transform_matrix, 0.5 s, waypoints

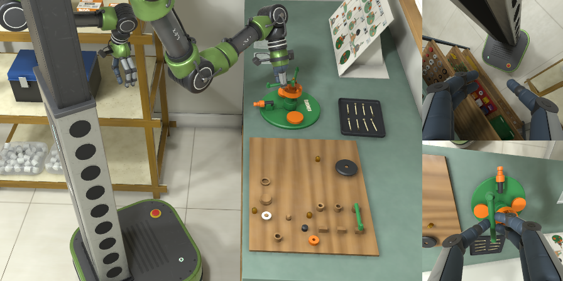R 561 -131 1016, 23 7 -97, 35 92 14, 5, tips 0 -12 145, 12 11 146, -12 10 147. L 116 189 961, -9 -39 -92, -24 90 -36, 49, tips 0 34 146, 12 -32 146, -12 -33 147. Base. Camera -293 -1303 2118, 32 65 -69, 89 -45 -1
right matrix: -0.908 0.354 0.225 0.561 0.376 0.924 0.066 -0.131 -0.185 0.145 -0.972 1.016; gripper: 0.005; thumb: 0.000 -0.012 0.145; index: 0.012 0.011 0.146; middle: -0.012 0.010 0.147
left matrix: -0.965 -0.243 -0.094 0.116 -0.189 0.901 -0.391 0.189 0.179 -0.360 -0.916 0.961; gripper: 0.049; thumb: 0.000 0.034 0.146; index: 0.012 -0.032 0.146; middle: -0.012 -0.033 0.147
base: 0.000 0.000 0.000

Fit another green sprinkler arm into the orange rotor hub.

right matrix: -0.977 0.215 0.003 0.573 0.215 0.977 -0.002 -0.089 -0.004 -0.002 -1.000 0.998; gripper: 0.000; thumb: 0.000 0.004 0.138; index: 0.012 -0.002 0.140; middle: -0.012 -0.004 0.141
left matrix: -0.967 -0.239 -0.090 0.117 -0.186 0.902 -0.389 0.190 0.174 -0.359 -0.917 0.961; gripper: 0.050; index: 0.012 -0.033 0.146
base: -0.001 0.000 0.000
